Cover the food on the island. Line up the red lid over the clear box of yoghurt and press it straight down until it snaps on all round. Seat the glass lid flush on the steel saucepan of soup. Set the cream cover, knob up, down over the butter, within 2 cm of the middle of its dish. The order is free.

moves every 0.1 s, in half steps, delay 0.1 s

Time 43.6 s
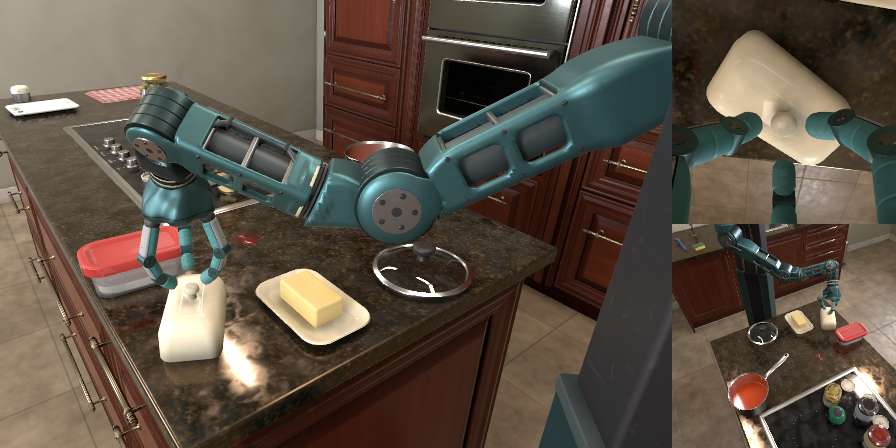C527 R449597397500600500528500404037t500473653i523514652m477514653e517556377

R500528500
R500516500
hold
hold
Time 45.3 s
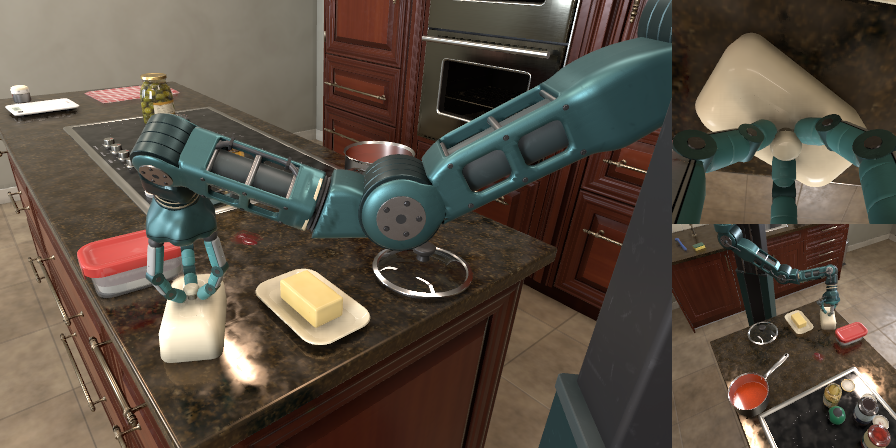C527 R449603397500600500528500404016t500485652i515509652m485509652e518558377

R504472500
R513448503500494500500t500522488i474485482
R539434512500484500500
R572434520500472500500
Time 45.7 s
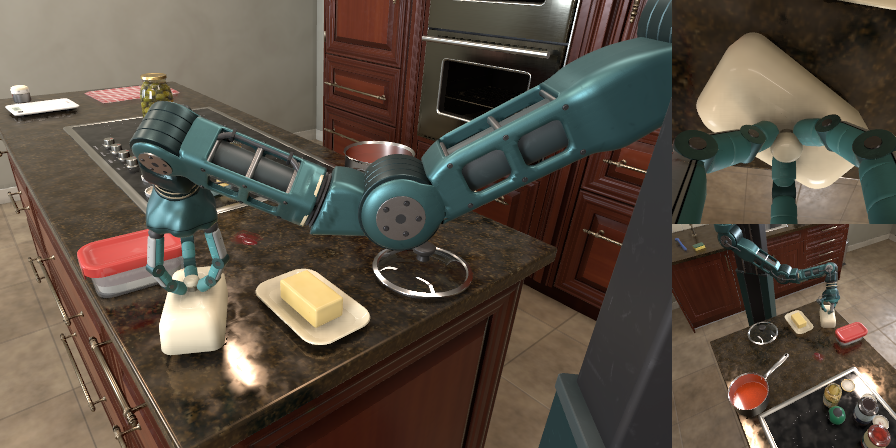C527 R450598397500600500529500404015t500486652i515509651m486508652e519558377

R597446523500466500500
R605458528500464500500
R610472528499462498500
R608480529499464498500
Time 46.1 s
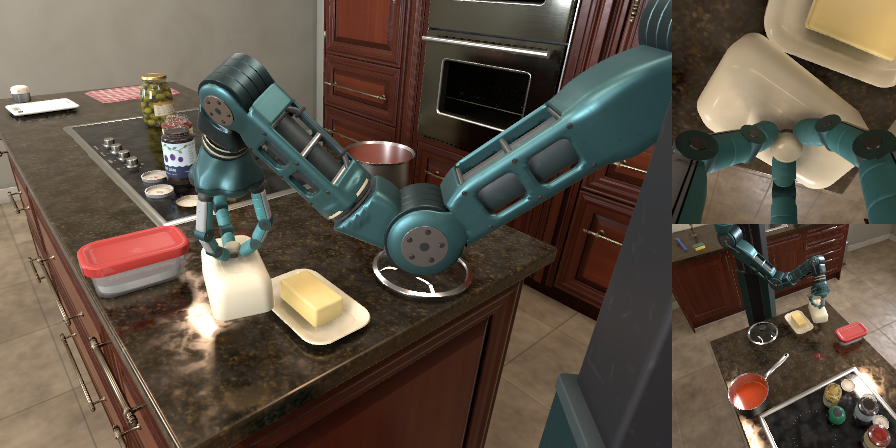C527 R467587402499600500549501413015t500486652i515509651m486508652e528569380

R605492528499466498500
R595502524499468498500
R563518515
R529528508
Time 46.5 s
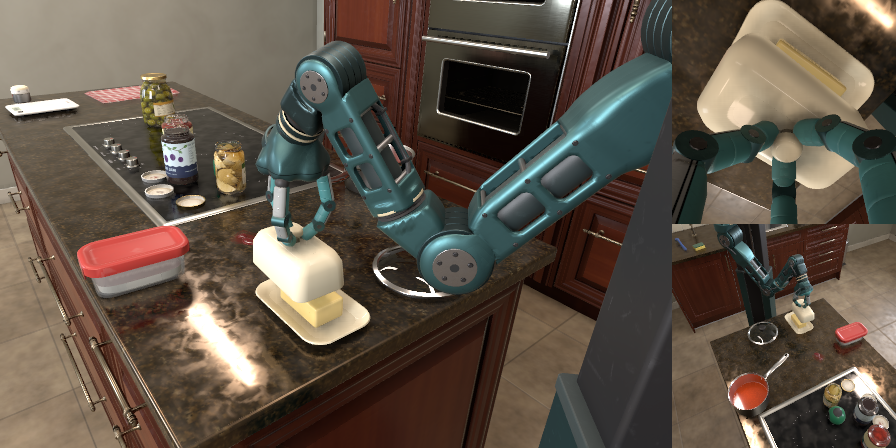C527 R488584408499600500569500428015t500486652i515509651m486508652e541579385

R507522501
R500510500
hold
hold
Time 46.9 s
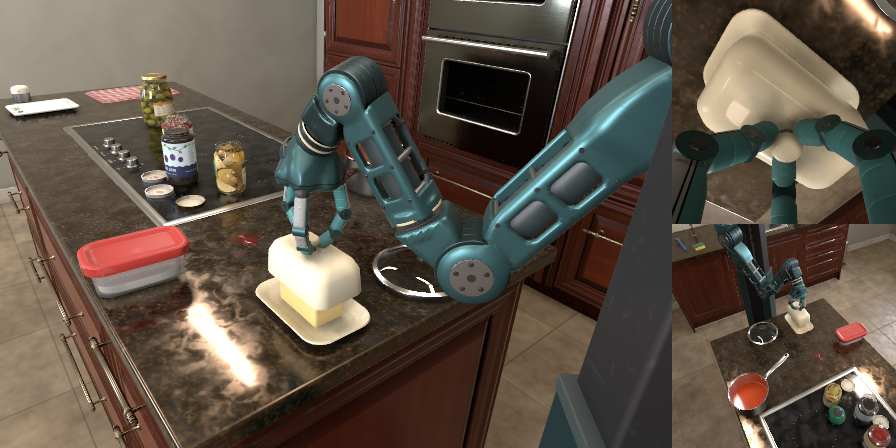C527 R492589409500600500571500430015t500486652i515509651m486508652e545582385

R501508502502500504500
R499522503503498505500
R498534501
R498540501501500502500
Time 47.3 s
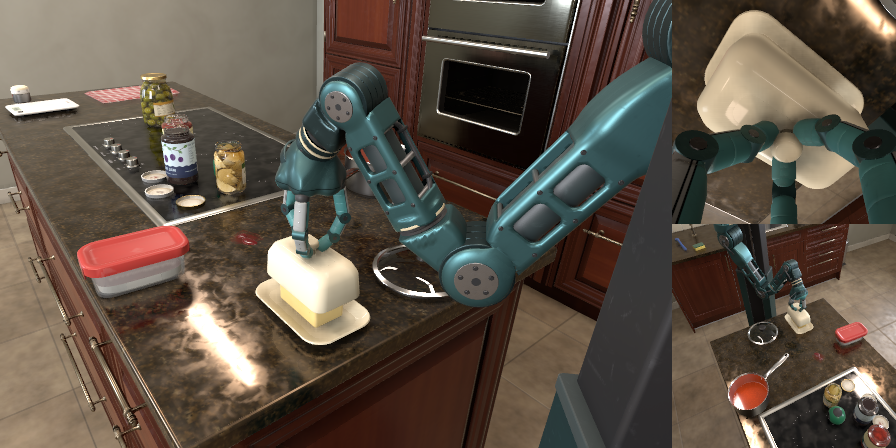C527 R492591409498600500571502430015t500486652i515509651m486508652e547583384

R500540500
R500536500
R502528499
R502520499
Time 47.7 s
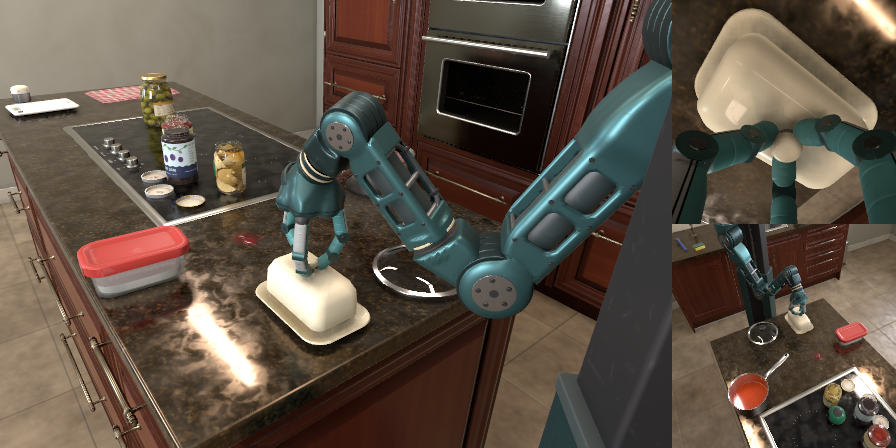C527 R491599409497600501571502430015t500486652i515509651m486508652e553586383

R502510499
R500502500
hold
hold
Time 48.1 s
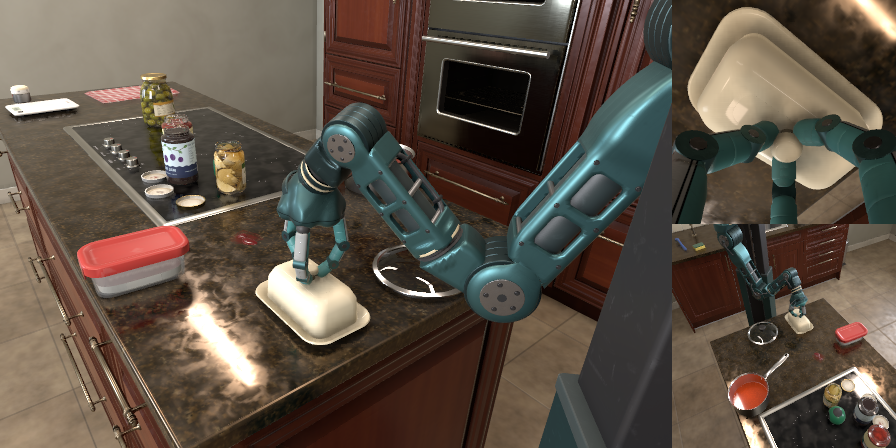C527 R492602409497600501571503430015t500486652i515509651m486508651e555587382

Rt500511494i486492492m515492492
Rt500499500i499500500m501500500
R500500500i501500500m499500500
Rt500499500i501501500m499501500
Rt500499500i501501500m499501500
Rt500498500i502501500m498501500
Rt500489499i508505500m492505500
Rt500481499i515509500m485509500
Rt500483500i518511500m482510500
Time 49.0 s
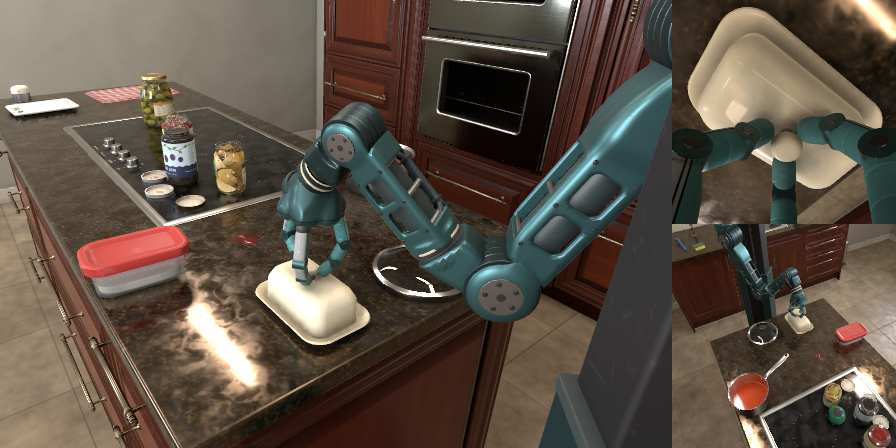C527 R491602409497600501571503430024t500481652i518511651m482510652e554587382

Rt500492501i516510501m484509500
R500498500t500498501i513508501m488507500
R500480500i509505501m495503500
R506458504501502502500m504498501
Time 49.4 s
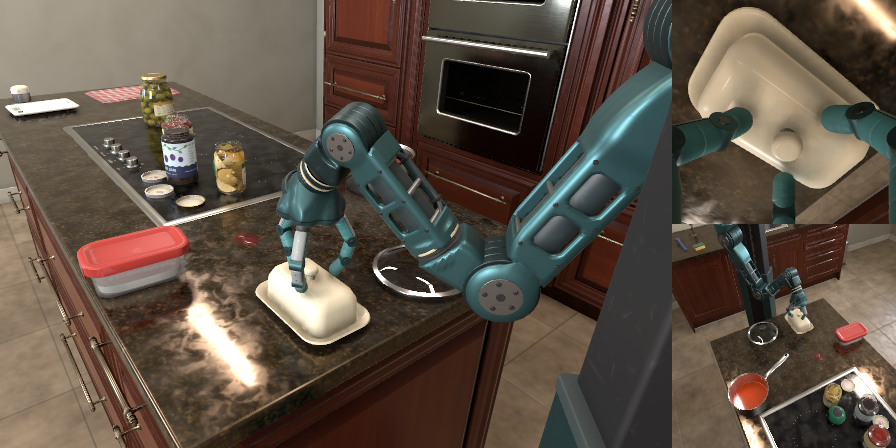C527 R491601409497600501571502430062t500465653i536521651m464521652e554587382

R534450519504512504500i496498501m507496501
R564458535505524506500i491495501
R585470545506530508500i491495500m504498500
R591480549508532507500
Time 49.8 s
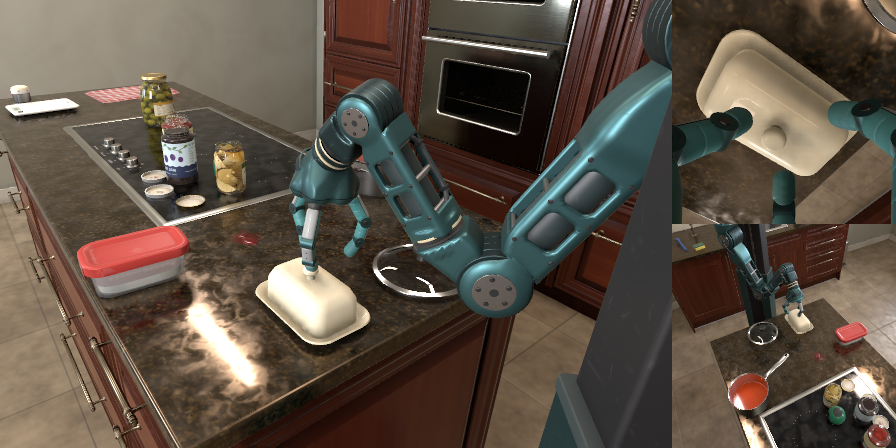C527 R498593413495600504565506424060t500465653i537521653m468519653e554586384

R592490550509534504500i497498500
R589494549509536504500
R586498547507536505500
R582500544506536504500
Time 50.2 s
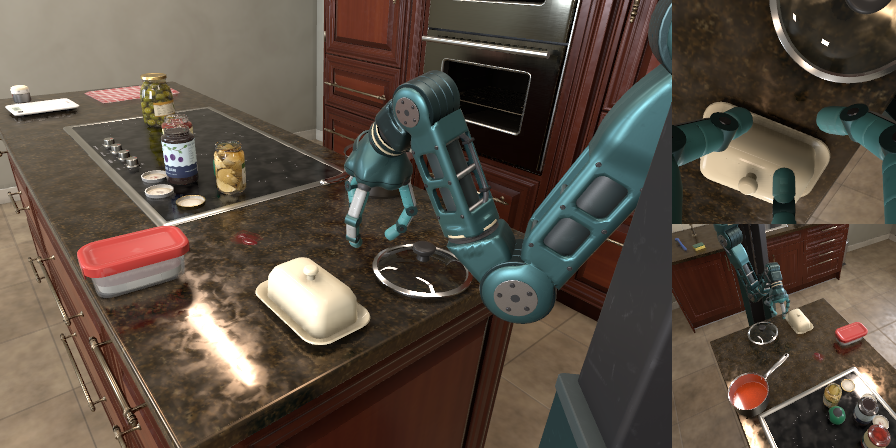C527 R516590423491599511544514412054t500465653i531518653m469518652e563590385

R574502541505536497500
R566502539505534493500
R562506534505534493500
R556512532506532495500
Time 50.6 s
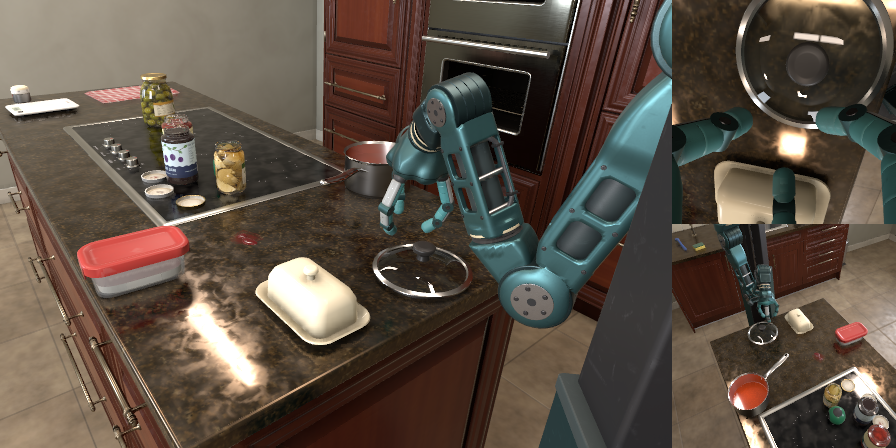C527 R532590432494598517521518404054t500465653i531518653m469518652e569591385

R540522522507520501500
R523528511507508505500
R510520502
R502508499
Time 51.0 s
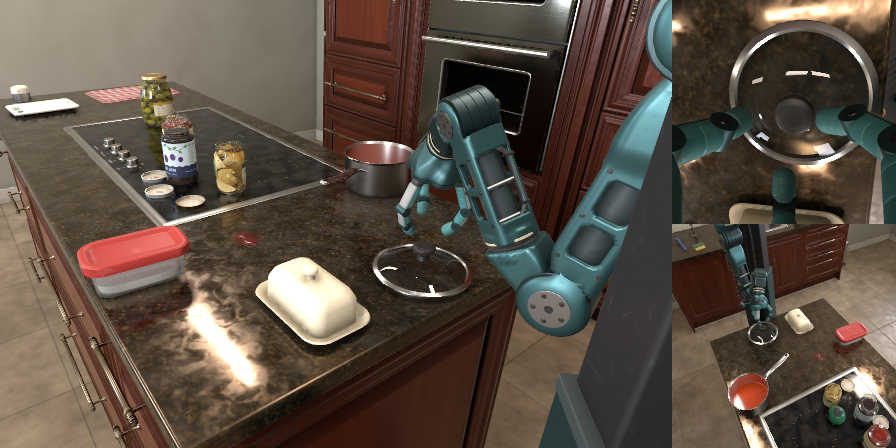C527 R541594437497598521506522403054t500465653i531518653m469518652e576593382

hold
hold
hold
hold
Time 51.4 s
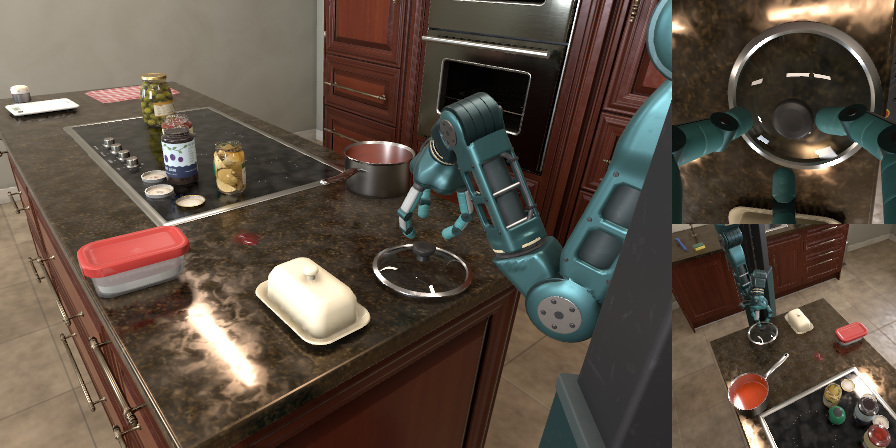C527 R541595437496597522506522403054t500465653i531518653m469518652e578593381

R500516500501500502500
R500532500502498504500
R502542499502498504500
R502540499502498504500
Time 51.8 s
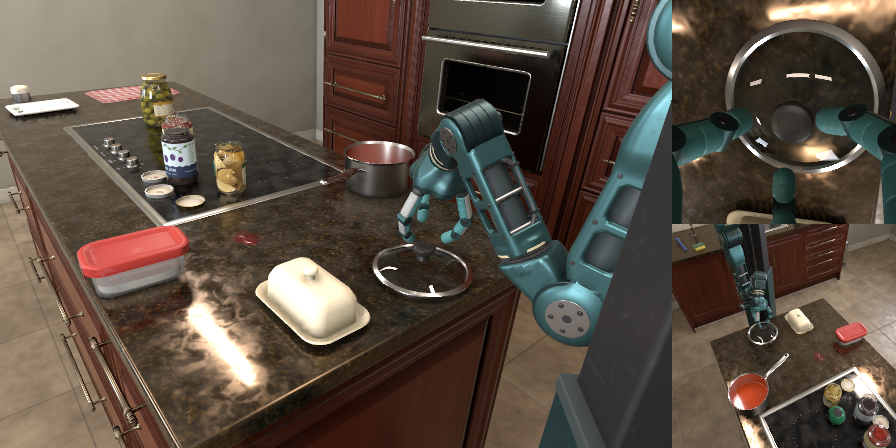C527 R541598437495597523506523403054t500465653i530518653m469518652e581594379

R500536500
R500528500
R500516500
hold
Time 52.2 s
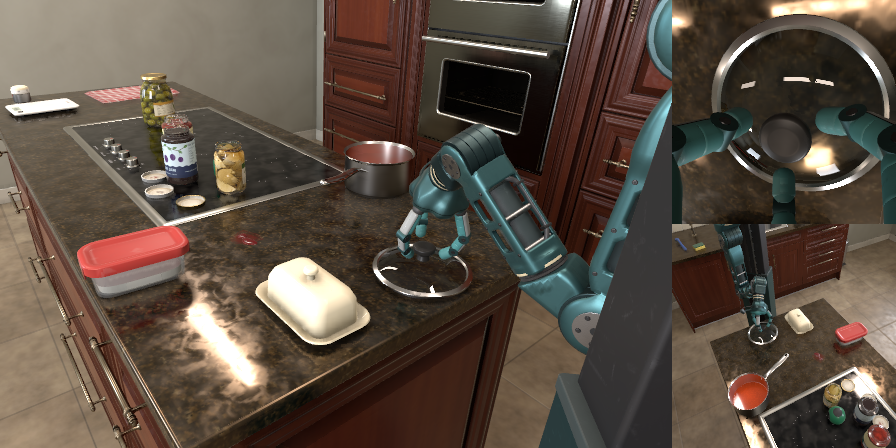C527 R541606437493597523506524403054t500465653i530518653m469518652e587595374

hold
hold
Rt500505500i495497500m504497500
hold
Rt500506500i495497500m504497500
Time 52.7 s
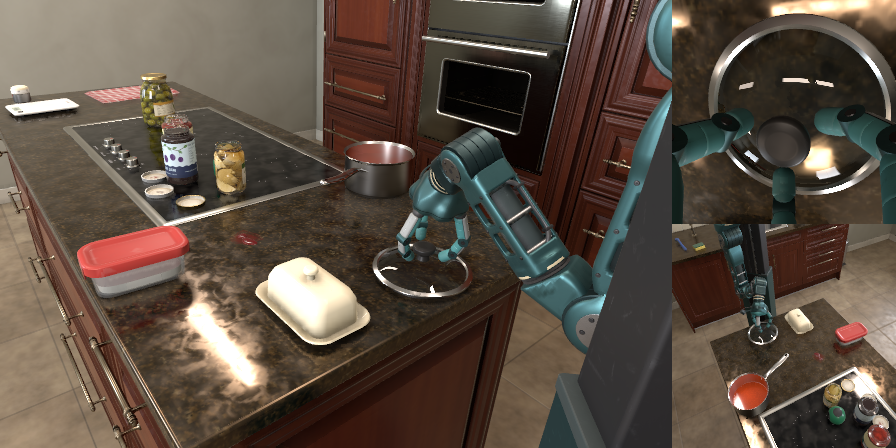C527 R541606437493597523506524403049t500468653i528516653m471517652e587595374

Rt500505500i495497500m504497500
Rt500505500i495497500m504498500
Rt500505500i495497500m504497500
Rt500501500i499499500m504497500
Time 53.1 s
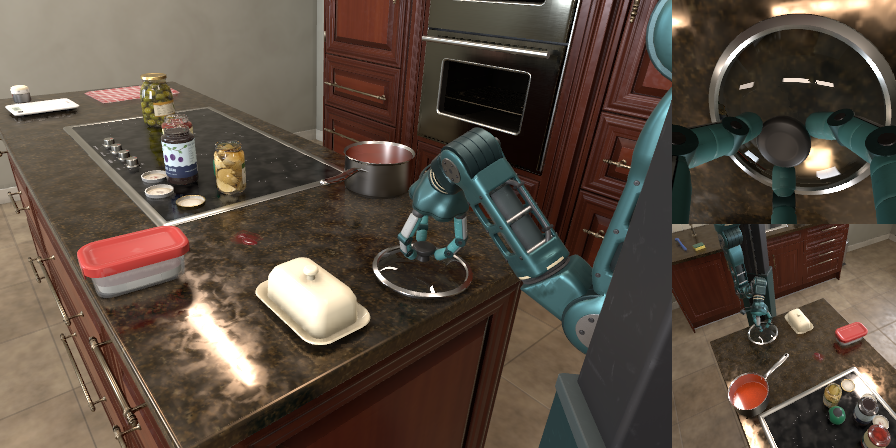C527 R541606437493597523506524403038t500473653i523513653m476514653e587595374

Rt500502499i498499499m501499500
Rt500511495i486492493m513493494
Rt500521491i475485486m523487487
hold
Rt500518492
R501486502
R500462504
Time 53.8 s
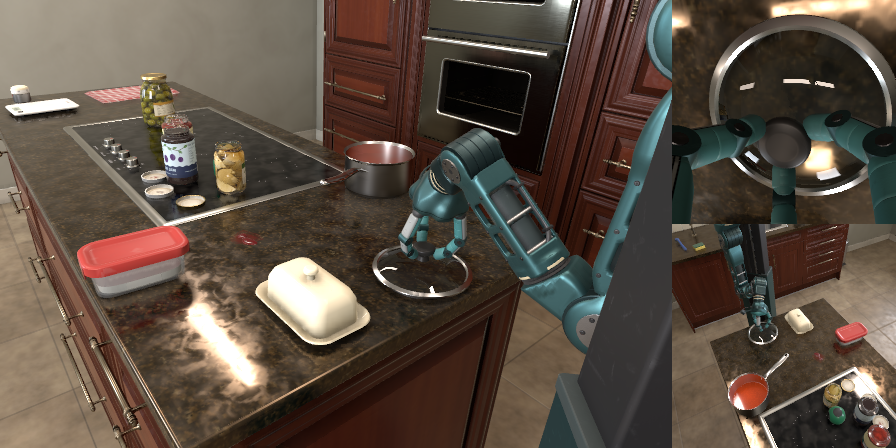C527 R541606437494597524506524403033t500476652i521512652m478513652e587595374

R497438521t500519491i475486486m523487487
R495422547500502500500t500521490i472484484m526485485
R491422572t500524488i470483481m529483482
R489428586500504500500t500525487i469482479m530483481
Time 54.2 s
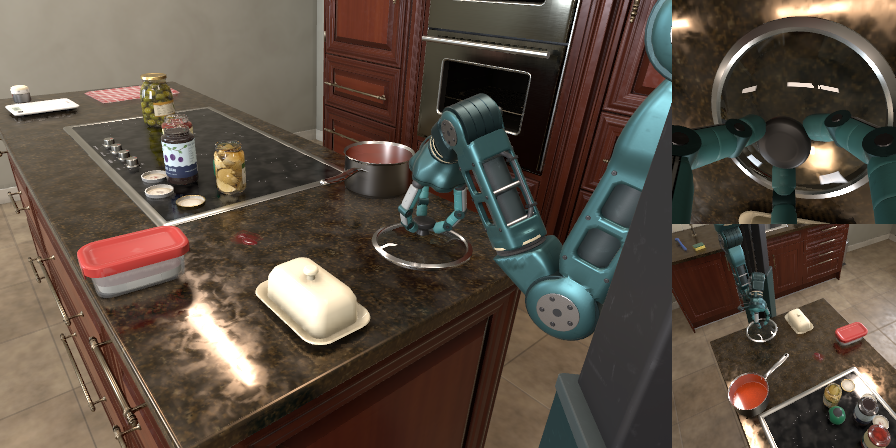C527 R540593444493597524506524403032t500476652i521512652m478513652e578593382

R488438593
R490444597
R491450598
R489454599
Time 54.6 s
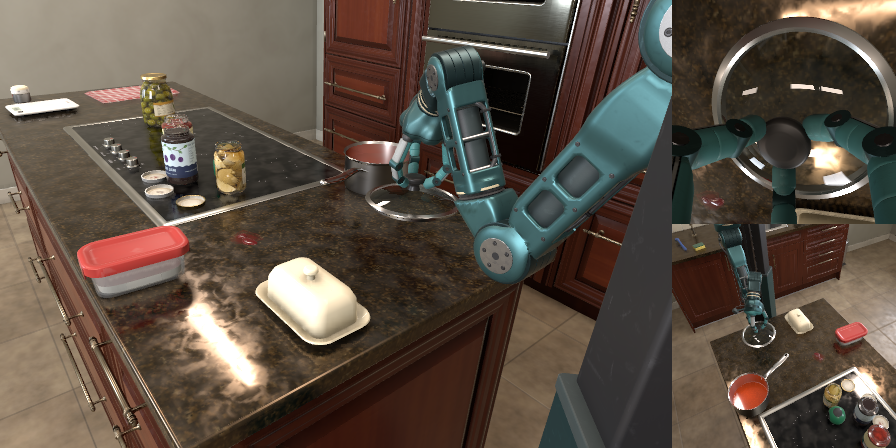C527 R538581463494597523504523403032t500476652i521512652m478513652e565586402

R488456602
R486460603
R487464605501498502500
R487468605
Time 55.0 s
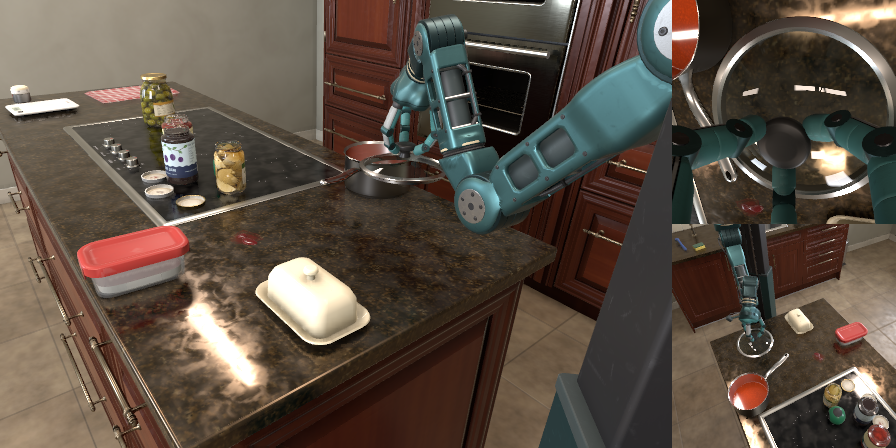C527 R535573485494597523505523403032t500476652i521512652m478513652e560575419

R488470606503496501500
R486474607503496501500
R486480607503496501500
R485486608503494501500
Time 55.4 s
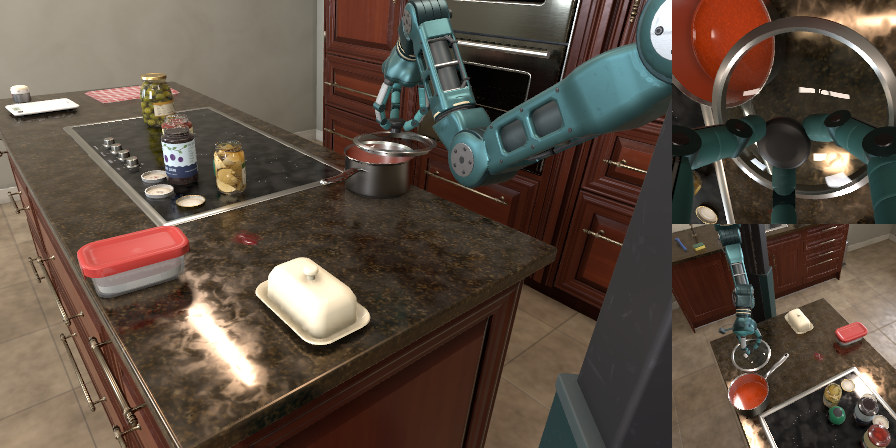C527 R533568507493597522507523403032t500476652i521512652m478513652e559562432

R487492609503494501500
R486502607503494501500
R488518597503494501500
R489540581
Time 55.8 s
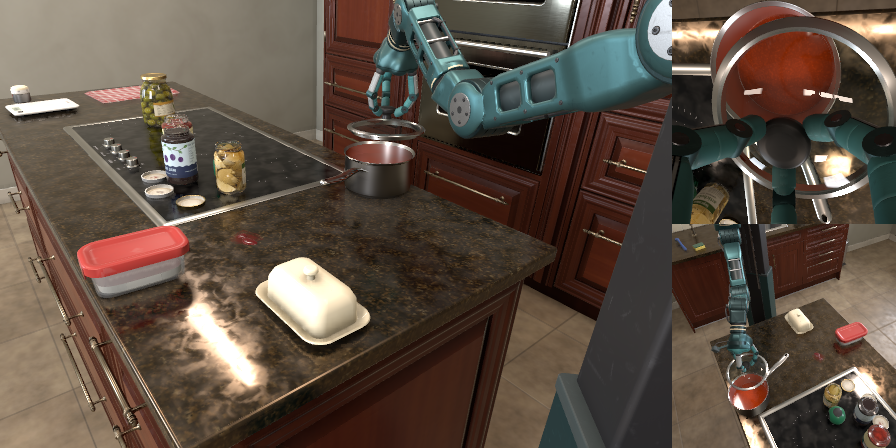C527 R530567530493597522511523403032t500476652i521512652m478513652e559546444

R490552556
R493550526
R495536507
R496520497
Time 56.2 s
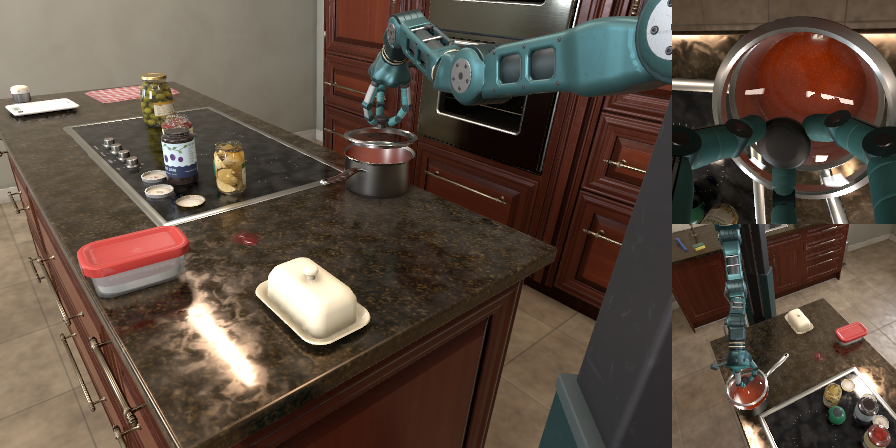C527 R529577540492597522512523403032t500476652i521512652m478513652e559534449

R498504496501498502500
hold
hold
hold
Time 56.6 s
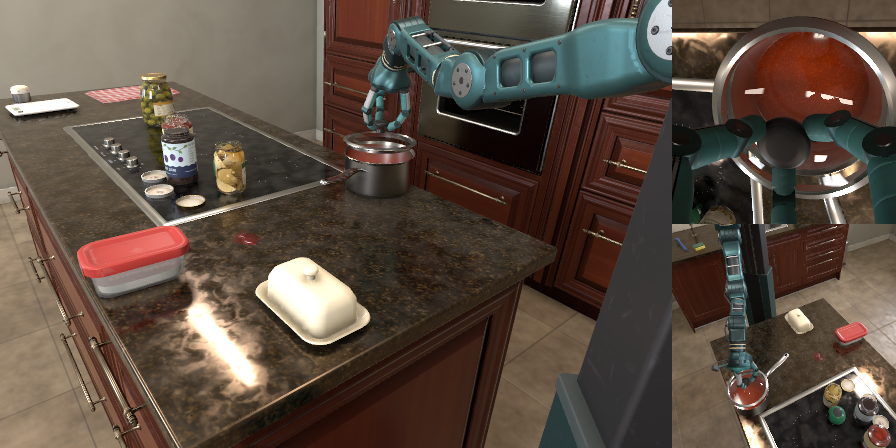C527 R529578539492597522513523404032t500476652i521512652m478513652e560536448

R500504500504500500500
R500508500508500498500
R501514497508500498500
R502512499506500499500
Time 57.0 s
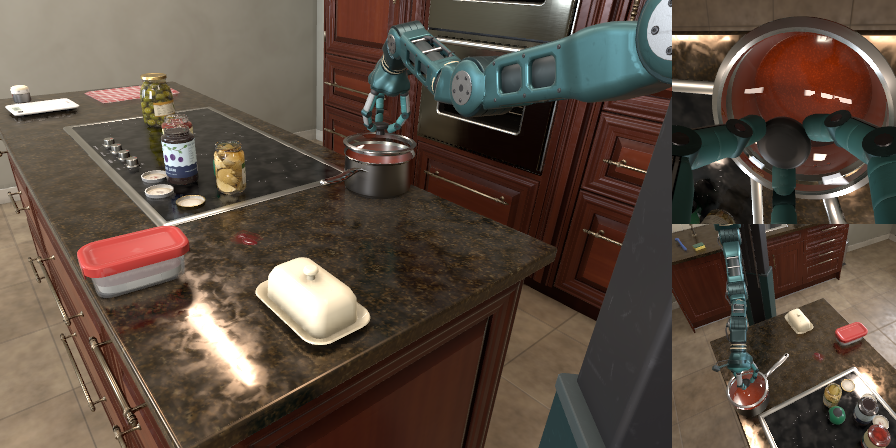C527 R529580540492596526513527404032t500476652i521512652m478513652e560539447

R502516499
R500516500
R499516498
R499514498
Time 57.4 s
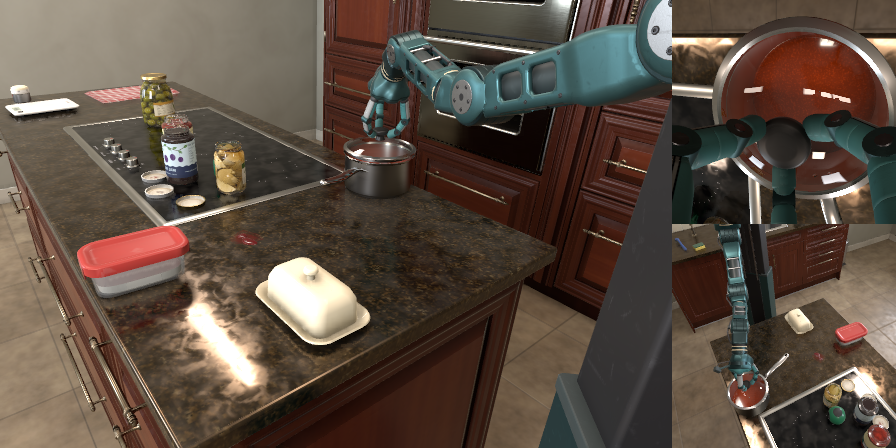C527 R529584540492596527513528405032t500476652i521512652m478513652e560542446

R499508498
hold
hold
R500504500t500513495i483491492m517491492
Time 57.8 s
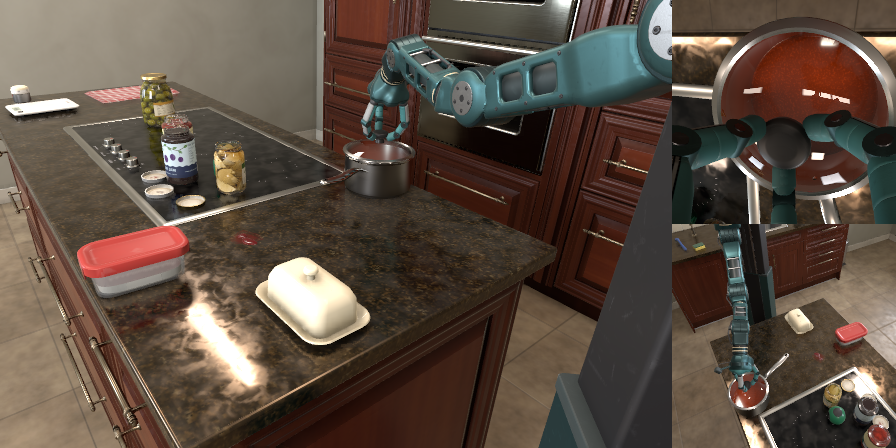C527 R529585540492596528513529405032t500476652i521512652m478513651e560542446

Rt500501500i499500500m501500500
Rt500499500i501500500m499500500
Rt500499500i501501500m499501500
Rt500498500i501501500m499501500
Ri502501500m498501500
Rt500491500i508505500m492504500
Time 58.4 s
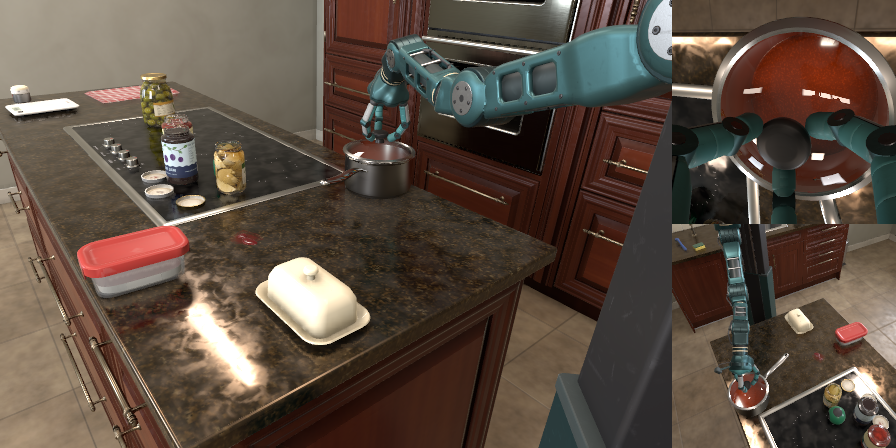C527 R529585540492596528513528405038t500473652i523514653m476514652e560542446

Rt500488499
Rt500491500
Rt500497500
hold
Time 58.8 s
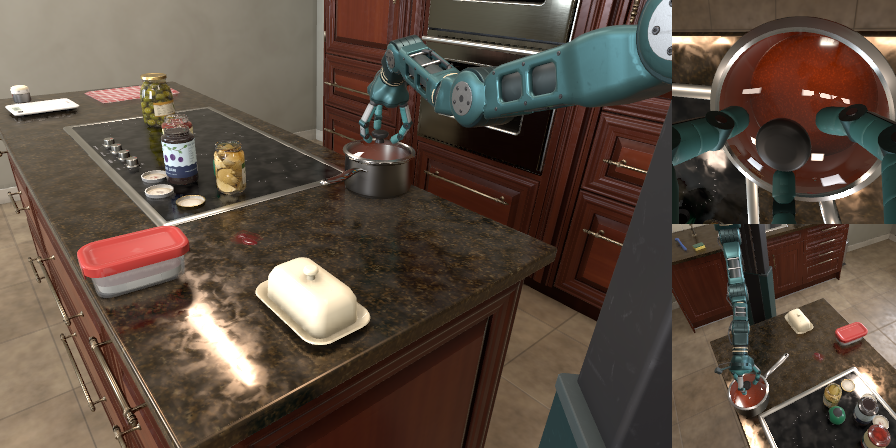C527 R529585539492596527513528405057t500462652i531518653m468518652e560542446

hold
R501488502t500494500i506503500m495503500
R502470499t500489500i511506500m490506500
R504446494t500484500i515508500m486508500
R506428481t500483500i516509500m484509500
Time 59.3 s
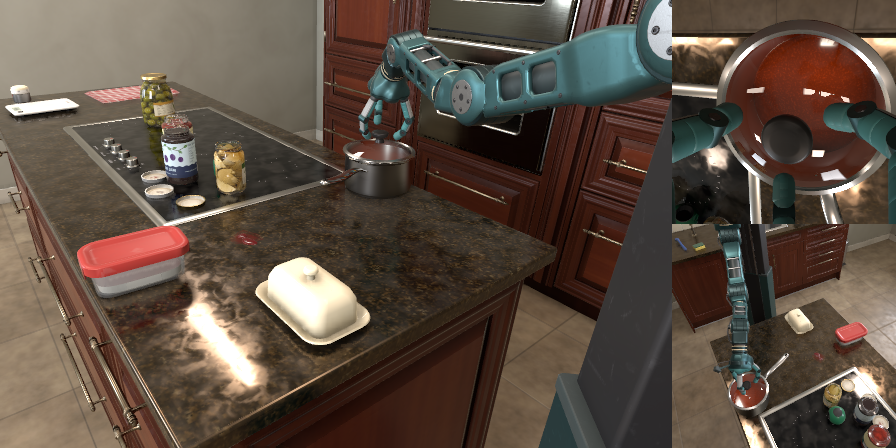C527 R529582539492596528513528405072t500455652i538522653m462522652e560542446

R510416471t500482500i516509500m484509500
R513414462t500482500i516509500m484510500
R513422462t500482500i516509500m484509500
R510440471t500482500i516509499m484509500
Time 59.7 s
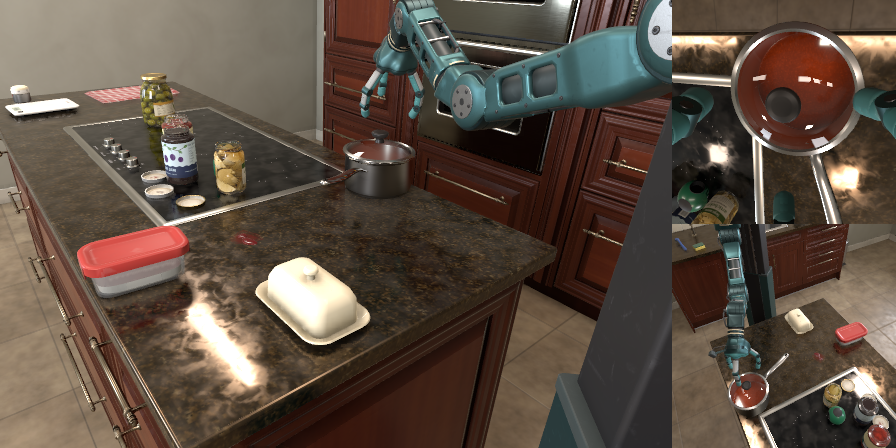C527 R531565533492596528513529405116t500433653i557533653m443533653e560543445

R507464483t500489501i513508500m487508500
R504484494t500492500i508505499
Rt500495500
Rt500498499
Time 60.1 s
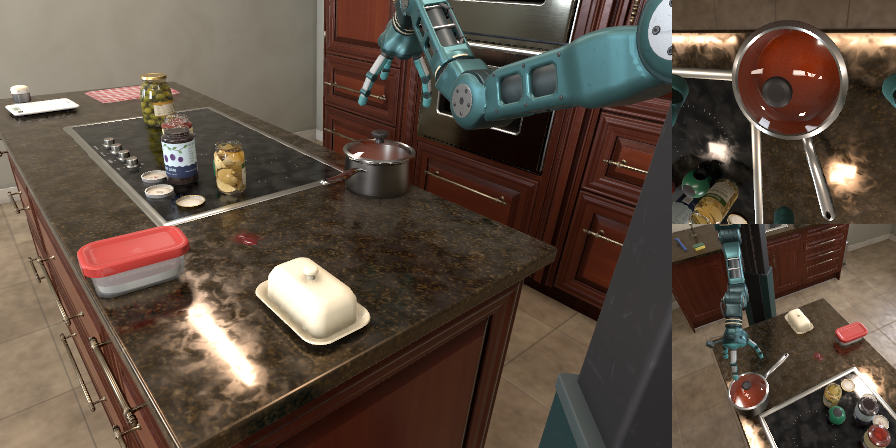C527 R532558530492596528513528405148t500417653i573542653m427542653e560543445

hold
hold
hold
hold
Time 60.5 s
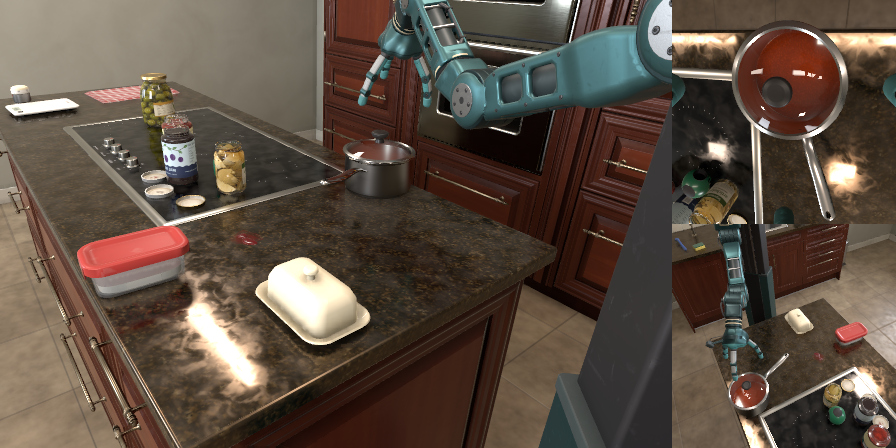C527 R532558530492596528513528405148t500416652i573542652m427542653e560543446

hold
hold
hold
hold
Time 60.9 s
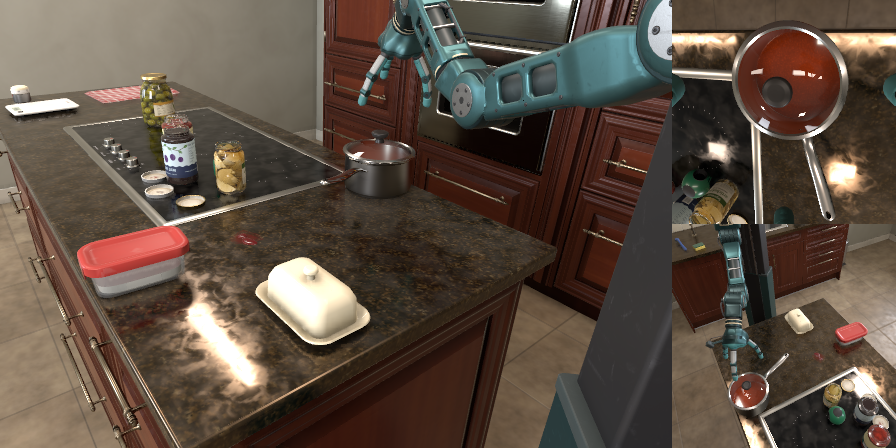C527 R532558530492596527513528405148t500416652i573542652m427542653e560543446

done
